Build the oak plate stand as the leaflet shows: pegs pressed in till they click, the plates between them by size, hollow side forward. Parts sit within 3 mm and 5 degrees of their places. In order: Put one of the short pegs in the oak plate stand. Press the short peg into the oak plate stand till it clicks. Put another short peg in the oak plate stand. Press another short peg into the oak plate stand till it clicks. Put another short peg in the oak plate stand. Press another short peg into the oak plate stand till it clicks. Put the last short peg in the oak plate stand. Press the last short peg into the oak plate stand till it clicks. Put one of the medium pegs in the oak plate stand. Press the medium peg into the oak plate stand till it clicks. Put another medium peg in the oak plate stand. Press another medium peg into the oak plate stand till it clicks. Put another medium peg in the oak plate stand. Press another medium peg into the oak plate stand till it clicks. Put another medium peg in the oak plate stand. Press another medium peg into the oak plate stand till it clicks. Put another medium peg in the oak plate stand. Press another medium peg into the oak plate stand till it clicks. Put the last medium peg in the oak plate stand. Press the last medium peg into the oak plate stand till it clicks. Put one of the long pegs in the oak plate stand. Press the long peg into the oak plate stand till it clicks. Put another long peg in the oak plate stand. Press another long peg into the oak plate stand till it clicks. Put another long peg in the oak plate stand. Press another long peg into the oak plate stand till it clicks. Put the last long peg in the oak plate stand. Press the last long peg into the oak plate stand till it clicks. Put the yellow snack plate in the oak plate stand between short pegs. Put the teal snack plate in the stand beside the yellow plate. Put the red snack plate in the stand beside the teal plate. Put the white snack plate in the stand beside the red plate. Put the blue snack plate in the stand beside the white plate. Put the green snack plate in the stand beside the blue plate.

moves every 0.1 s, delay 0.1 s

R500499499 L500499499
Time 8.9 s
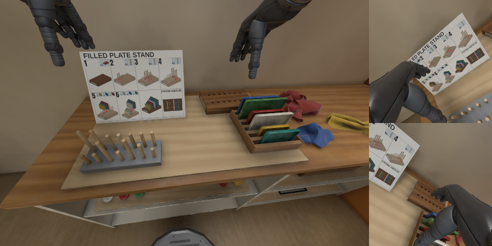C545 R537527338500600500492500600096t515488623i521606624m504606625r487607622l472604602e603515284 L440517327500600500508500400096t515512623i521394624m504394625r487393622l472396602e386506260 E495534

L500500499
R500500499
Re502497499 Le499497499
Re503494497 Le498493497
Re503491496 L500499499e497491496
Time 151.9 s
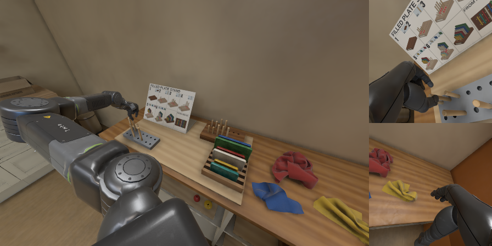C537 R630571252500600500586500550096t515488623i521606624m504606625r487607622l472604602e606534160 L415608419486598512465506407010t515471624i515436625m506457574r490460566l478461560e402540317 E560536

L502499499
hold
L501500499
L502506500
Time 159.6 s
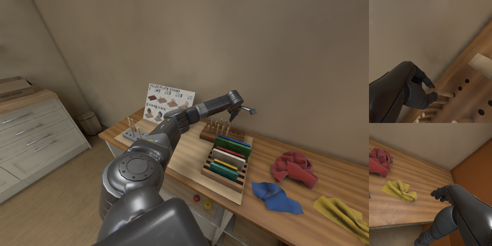C537 R630571252500600500586500550096t515488623i521606624m504606625r487607622l472604602e605534160 L572612414491598516435506424000t515464624i516443626m506455562r490457556l478458551e488573358 E560536

L500505499
hold
hold
hold
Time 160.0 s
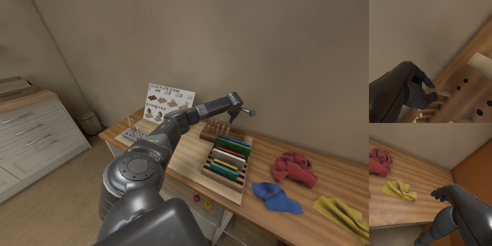C537 R630571252500600500586500550096t515488623i521606624m504606625r487607622l472604602e605534160 L572613414491598516435506424000t515464624i516443626m506455562r490457556l478458551e488574357 E560536

L499501499
L499502499t502490497i502511496
Lt501497499i501504499
Lt500501500i500499500
Lt500501500
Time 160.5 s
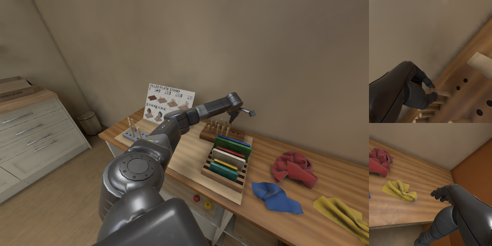C537 R630571252500600500586500550096t515488623i521606624m504606625r487607622l472604602e605534160 L572614415491598516435506424001t515465624i516442626m506455562r490457556l478458551e488574358 E560536

Lt500501500i499498500
Lt500502500i499498500
Lt500505500i499494500m500500502r500501501l500501501
Lr500501502l500501504
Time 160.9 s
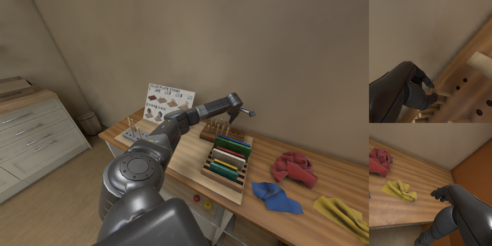C537 R630571252500600500586500550096t515488623i521606624m504606625r487607622l472604602e605534160 L572614414490598516435506424005t515467624i515440626m506455562r490457556l478459551e488574357 E560536

Li499497500m500501507r500502506l500501503
Lt500501500i500499500m500503506r500501504l501501506
L500496499m500501507r500502506l501501504
L500488499m500500505r500501505l501501504
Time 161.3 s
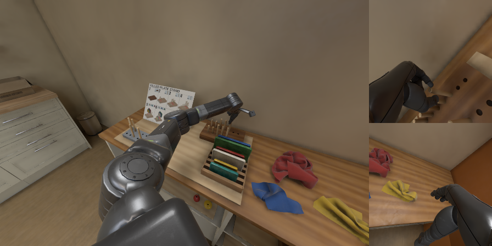C537 R630571252500600500586500550096t515488623i521606624m504606625r487607622l472604602e605534160 L572614414491598516435506424010t515471624i515435626m507457569r490459561l478460557e488574357 E560536

L500479499499500500500r500501503
L500478500496500497500m500500502r500500502
L500483502492500495500
L503492507489499493500
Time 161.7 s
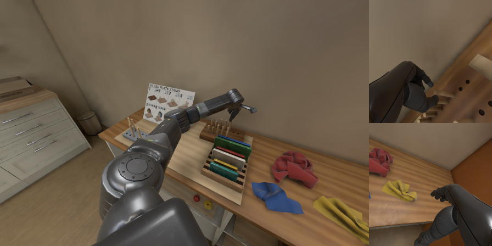C537 R630571252500600500586500550096t515488623i521606624m504606625r487607622l472604602e605534160 L572608415493599513435505424010t515471624i515435626m507457573r490460565l479461559e489572358 E560536

L507496510489499493500
L507501508492500495500
L504504504
L500509500
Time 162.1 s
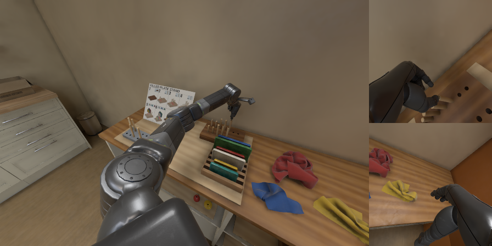C537 R630571252500600500586500550096t515488623i521606624m504606625r487607622l472604602e605534160 L575608417500600500436500423010t515471624i515435626m507457574r490460566l479461559e494571357 E560536

L497511499
L495514499
L495516499
L496515499
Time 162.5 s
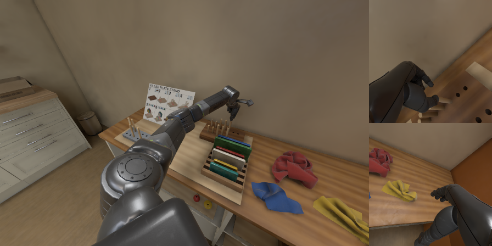C537 R630571252500600500586500550096t515488623i521606624m504606625r487607622l472604602e605534161 L575611418501600500436500424009t515470624i515435626m507457574r490460566l479461559e493572357 E560536

L497515499
L497512500
Lt501504501
hold
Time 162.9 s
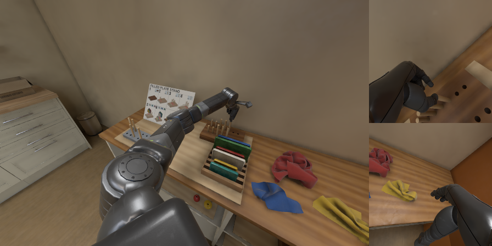C537 R630571252500600500586500550096t515488623i521606624m504606625r487607622l472604602e605534161 L574612418501600500436500424007t515468623i515435626m507457574r490460566l479461559e493573358 E560536

Lt500505502
Lt500506502
L497506500t500507502
L495497500t499507502
L484490499t499507502
L467483496501499500500t499504501
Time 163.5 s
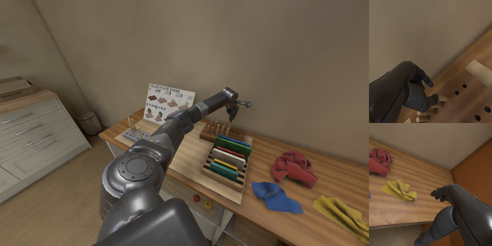C537 R630572252500600500586500550096t515488623i521606624m504606625r487607622l472604602e605534161 L573612417500600499436499424011t515472625i515435626m507457574r490460566l479461559e490573358 E560536

L450483493t500498500e442494508
L440487491501499499500t500497499
L438493491t500497499
L439496491500499500500
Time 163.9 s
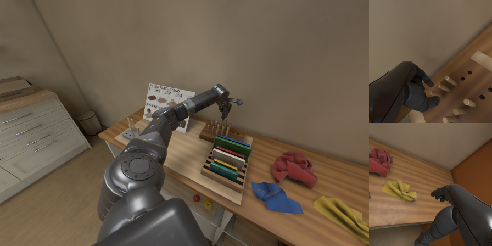C537 R630571252500600500586500550096t515488623i521606624m504606625r487607622l472604602e605534160 L555607415501600501437501423011t515472625i515435626m507457574r490460566l479461559e467570360 E560536

L440496491500499500500
L439496491500499500500
L439495491500499499500
L439495491
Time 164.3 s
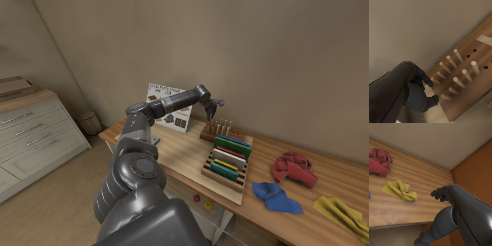C537 R630572252500600500586500550096t515488623i521606624m504606625r487607622l472604602e605534160 L532606412501600502438502422010t515471624i515435626m507457574r490460566l479461559e443560356 E560536

L438495491500499500500
L439495492500499500500e458450473
L440496492500499500500e463454470
L441496492500499499500
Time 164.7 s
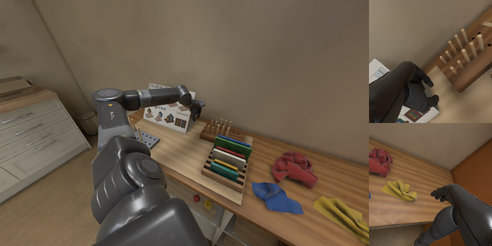C537 R630571252500600500586500550096t515488623i521606624m504606625r487607622l472604602e606534160 L509605410502600502439503421010t515471624i515435626m507457574r490460566l479461559e426541346 E560536

L440496492
L439496492500499500500
L440496492501499500500
L440496491
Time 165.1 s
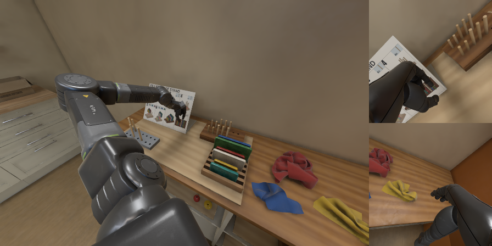C537 R630571252500600500586500550096t515488623i521606624m504606625r487607622l472604602e606534160 L485604407502600503440504420010t515471624i515435626m507457574r490460566l479461559e416529333 E560536

L440496491500499500500
L440496492500499500500
L441496492500499500500
L440496492500499500500
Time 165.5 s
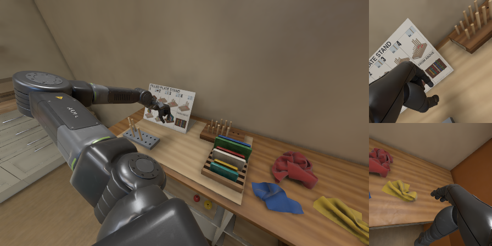C537 R630571252500600500586500550096t515488623i521606624m504606625r487607622l472604602e606534160 L462603404503600504441505419010t515471624i515435626m507457574r490460566l479461559e406529320 E560536

L440496492
L441496492501499500500
L443499492
L444504493
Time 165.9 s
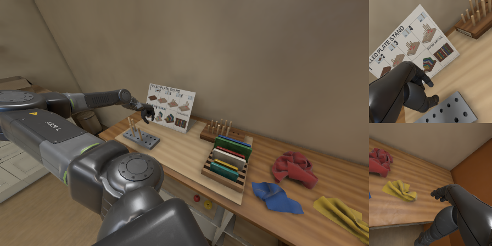C537 R630571252500600500586500550096t515488623i521606624m504606625r487607622l472604602e606534160 L439602401504600505442506419010t515471624i515435626m507457574r490460566l479461559e398537308 E560536

L456511494
L475518497
L491517499
hold
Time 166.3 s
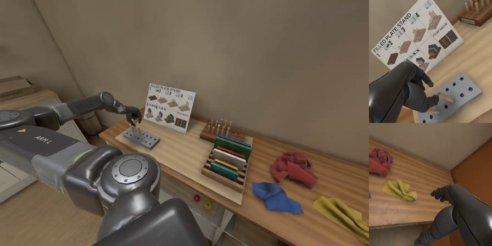C537 R630571252500600500586500550096t515488623i521606624m504606625r487607622l472604602e606534161 L424607400504600505442506419010t515471624i515435626m507457574r490460566l479461559e396544305 E560536

L501502500500499500500
hold
hold
hold
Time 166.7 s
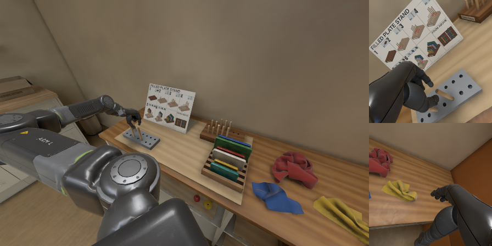C537 R630571252500600500586500550096t515488623i521606624m504606625r487607622l472604602e606534161 L424608400504600505443506418010t515471624i515435626m507457574r490460566l479461559e396544305 E560536

hold
L503498500
L503498501
hold
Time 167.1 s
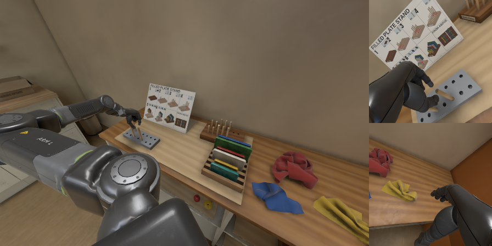C537 R630571252500600500586500550096t515488623i521606624m504606625r487607622l472604602e606534161 L424608400504600505443506418010t515471624i515435626m507457574r490460566l479461559e396544305 E560536

L502499500
hold
hold
L503505500
L504511500
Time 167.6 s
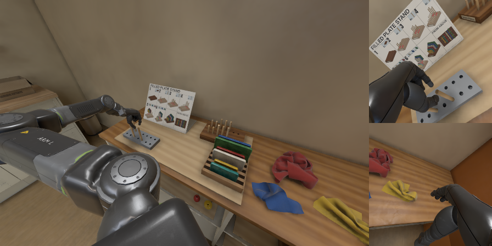C537 R630571252500600500586500550096t515488623i521606624m504606625r487607622l472604602e606534161 L424609400504600505443506418010t515471624i515435626m507457574r490460566l479461559e396544305 E560536

L504515500
L502513500t500498500i501504500
L501509500t500495500i501506500
L501504499i501506500
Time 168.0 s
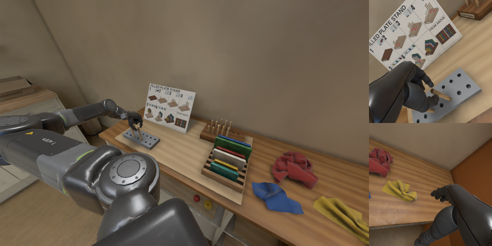C537 R630571252500600500586500550096t515488623i521606624m504606625r487607622l472604602e606534161 L425614400504600505443506418007t515469624i516438626m507457574r490460566l479461559e396547306 E560536

Lt499495500i500506500
Lt499496500i500506500
Lt500499499i500503499
Lt501494498i501507497r500500499
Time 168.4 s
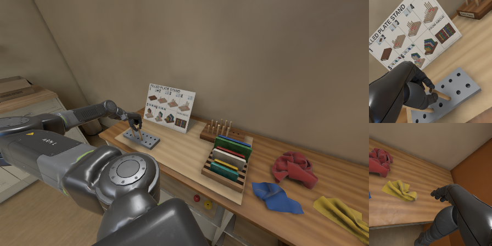C537 R630571252500600500586500550096t515488623i521606624m504606625r487607622l472604602e606534161 L425615400504600505443506418002t515467625i516443626m507457574r490460566l479461559e396547306 E560536

Lt502488496i502512495m500500497r500500497l500500498
L502494500t502485495i503514495l501500497
L502486500i502513495m500500497r500500497
L502474500m500500497r500500497l501499497
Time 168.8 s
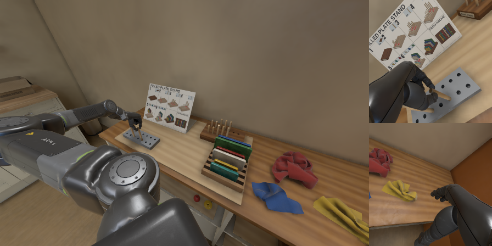C537 R630571252500600500586500550096t515488623i521606624m504606625r487607622l472604602e606534160 L425613400504600505443506418000t515465624i517444626m507457571r490460563l479461557e396546306 E560536

L504463499i502514495m500500497r500500497
L516461499500502500500t501490497i501509497m500500497r500500497l500500498
L535469498500504500500t501494498i501506498m500500497r500499497l500500498
L552479499500506500500m500500497e508479512
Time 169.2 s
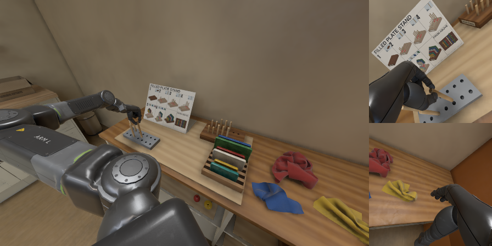C537 R630571252500600500586500550096t515488623i521606624m504606625r487607622l472604602e606534161 L430600400504600505441506419000t515465624i516443626m507457567r490460559l479460554e397540305 E560536

L562485499500507500500m500499498l500499499
L564488499500508500500r499498499
L563489498500508500500
L563488497500508500500
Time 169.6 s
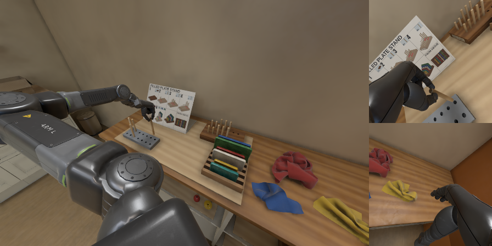C537 R630572252500600500586500550096t515488623i521606624m504606625r487607622l472604602e606534161 L453595399504600504433506426001t515466624i516443626m507456565r490458558l479459553e401533312 E560536

L563488497500507500500
L563488497500507500500
L563489498500507500500
L563489498500508500500
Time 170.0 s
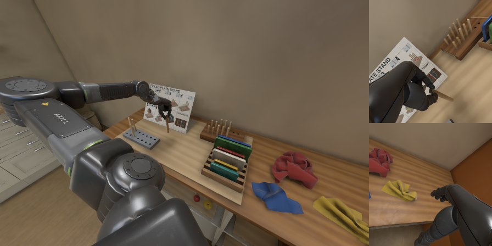C537 R630571252500600500586500550096t515488623i521606624m504606625r487607622l472604602e606534161 L477591398504600504427505432001t515466624i516443626m507456565r490458558l478459553e408529323 E560536

L563489498501508499500
L563488498501508499500
L563488498500507499500
L563488498500507500500
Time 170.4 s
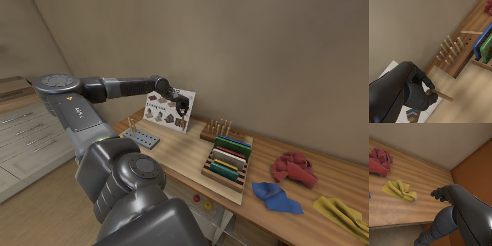C537 R630572252500600500586500550096t515488623i521606624m504606625r487607622l472604602e606534160 L501587398505600503420506440001t515466624i516443626m507456565r490458558l478459553e417532336 E560536

L563488497500507500500
L562488498501507500500
L562488497500507500500
L562488498500507500500
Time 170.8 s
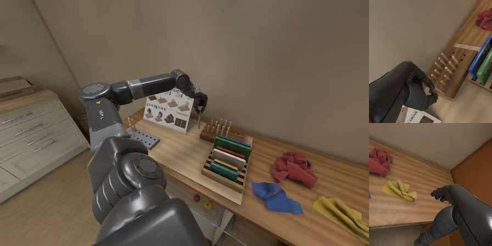C537 R630572252500600500586500550096t515488623i521606624m504606625r487607622l472604602e606534160 L527583397505600502414505449001t515466624i516443626m507456565r490458558l478459553e432547350 E560536

L562488498500507499500
L563488497501508499500
L563488496501508500500t502492498i501508498
L563488496501508500500t502491498i501508497m500500499l500499499
